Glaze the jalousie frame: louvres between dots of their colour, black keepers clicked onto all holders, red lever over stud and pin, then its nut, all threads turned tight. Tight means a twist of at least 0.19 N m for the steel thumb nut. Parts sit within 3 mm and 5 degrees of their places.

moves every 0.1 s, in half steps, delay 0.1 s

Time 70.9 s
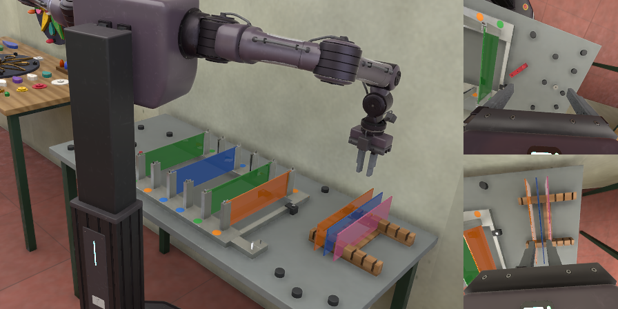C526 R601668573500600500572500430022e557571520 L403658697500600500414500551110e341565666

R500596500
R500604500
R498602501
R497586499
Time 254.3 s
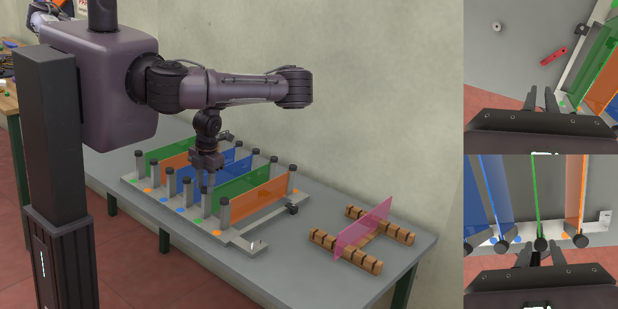C526 R486691584500600500572500431035e538594540 L415680680500600500587500451016e347587666

R499492496
hold
R501500497500500500481
hold
hold
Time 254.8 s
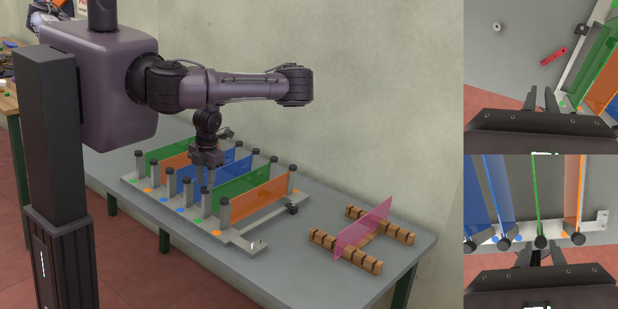C526 R486689583500600500572500431035e538593540 L415680680500600500587500451016e347587666

hold
hold
hold
R501502497
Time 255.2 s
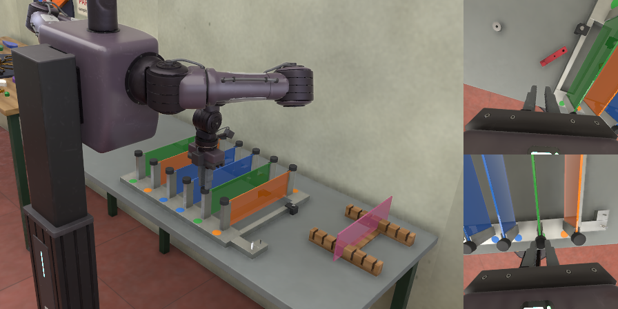C526 R486689583500600500572500431016e538593540 L415680680500600500587500451016e347587666

R501510497
R501520497
R499522498
R499526496
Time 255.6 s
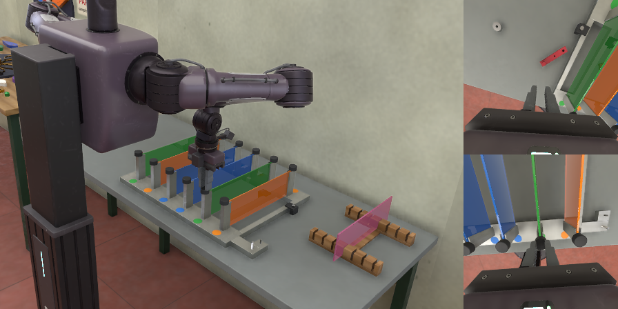C526 R486690583500600500572500431016e538593540 L415680680500600500587500451016e347587666

R499528496
hold
R499518496
R499506496
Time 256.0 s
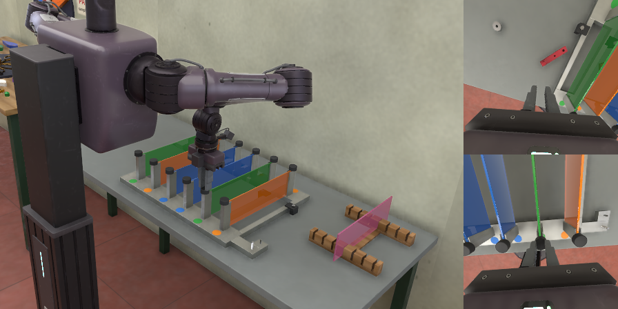C526 R486690583501600500572500431016e538593540 L415680680500600500587500451016e347587666

R499504496
hold
hold
hold
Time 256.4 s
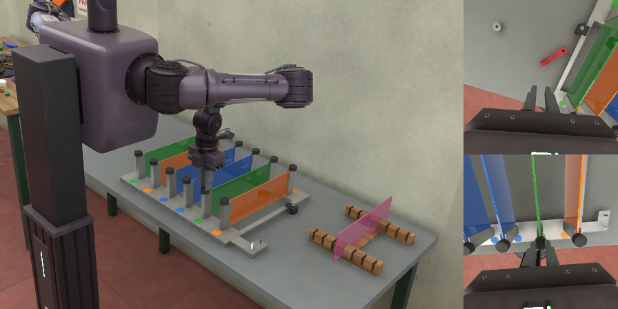C526 R486690583500600500572500431017e538594540 L415680680500600500587500451016e347587666

R498486497
R498470497e501478497 Le504500502
R501460497e498460501
R501462497e498454501 Le507494503
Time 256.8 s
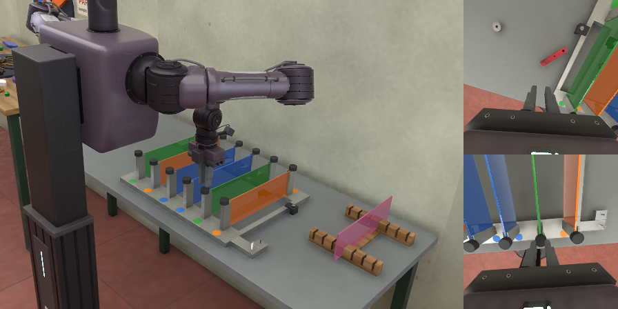C526 R486686583500600500572500431016e538591539 L415680680500600500587500451016e347587666

R498476497e498472501
Re500492500
R501500497
hold
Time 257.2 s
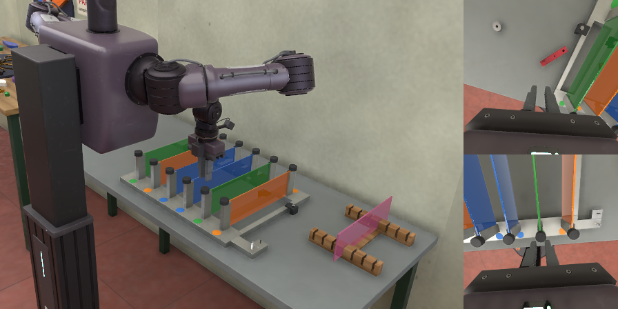C526 R486682583500600500572500431016e537585540 L415680680500600500587500451016e347587666

hold
B500505500
B499513500
B499523500
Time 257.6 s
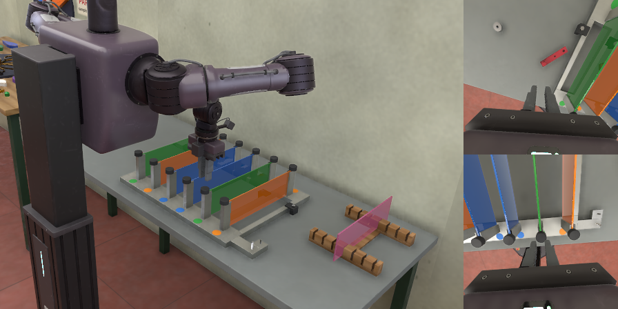C526 R485682584500600500572500431016e537585540 L414679681500600501587500451016e346587666

B499531500
B499539500
B498546500
B498551500
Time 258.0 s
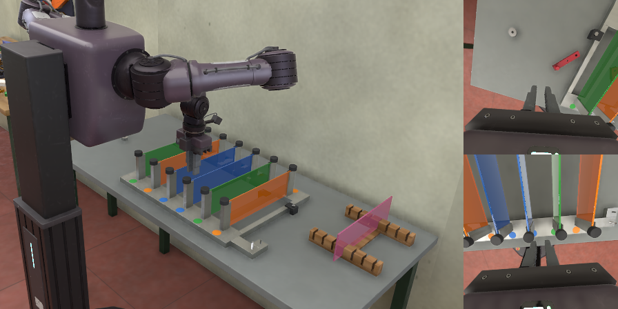C526 R474682594500600500572500431016e527585549 L403680691500600500587500451016e337587675

B498555500
B498557500
B498557500
B498556500
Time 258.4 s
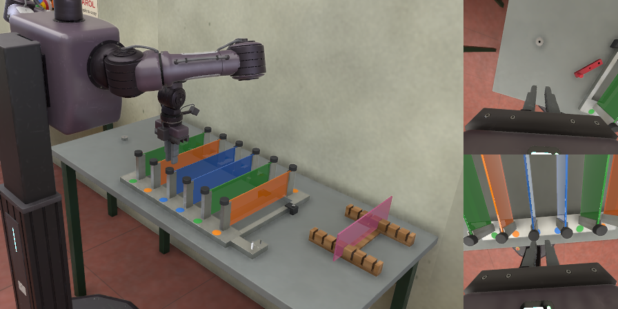C526 R456682611500600500572500431016e509585565 L384680708500600500587500451016e319587691

B498554500
B498551500
B498545500
B499538500
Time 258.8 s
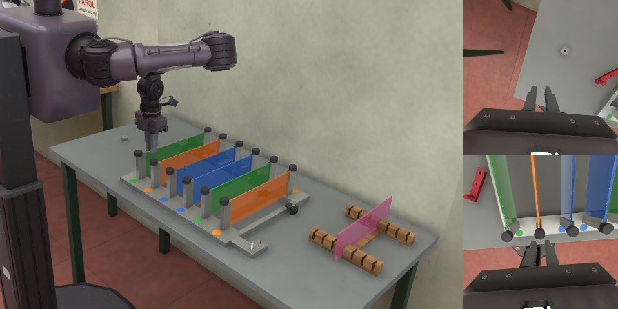C526 R438682627500600499572499431016e492585581 L367680724500600500587500451016e301587707

B499531500
B499523500
B499514500
hold
